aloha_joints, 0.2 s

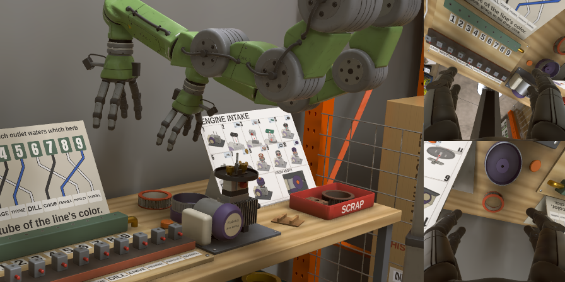R joints 11 19 34 55 144 110 48, 660 -309 216, 29 -7 -95, 8 100 -4, 114, tips 19 -65 147, 18 65 147, -18 65 147, -18 -65 146. L joints -15 34 52 24 125 141 -122, 628 51 329, 0 0 -100, 14 -99 0, 126, tips 18 74 147, 18 -74 147, -18 -74 147, -18 74 147. Torso joints 843. Base. Camera -260 1416 635, 42 -88 -21, -90 -44 5
[-0.264, 0.587, 0.910, 0.421, 2.179, 2.465, -2.124, 1.00, 0.018, 0.074, 0.147, 0.018, -0.074, 0.147, -0.018, -0.074, 0.147, -0.018, 0.074, 0.147, 0.185, 0.328, 0.599, 0.957, 2.510, 1.919, 0.841, 0.90, 0.019, -0.065, 0.147, 0.018, 0.065, 0.147, -0.018, 0.065, 0.147, -0.018, -0.065, 0.146, 0.843, 0.000, 0.000, 0.000]

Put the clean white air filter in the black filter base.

[-0.264, 0.587, 0.913, 0.419, 2.178, 2.468, -2.126, 1.00, 0.018, 0.074, 0.147, 0.018, -0.074, 0.147, -0.018, -0.074, 0.147, -0.018, 0.074, 0.147, 0.189, 0.494, 0.406, 0.851, 2.648, 1.630, 1.051, 0.90, 0.019, -0.064, 0.147, 0.018, 0.064, 0.147, -0.018, 0.065, 0.147, -0.018, -0.065, 0.147, 0.843, 0.000, 0.000, 0.000]
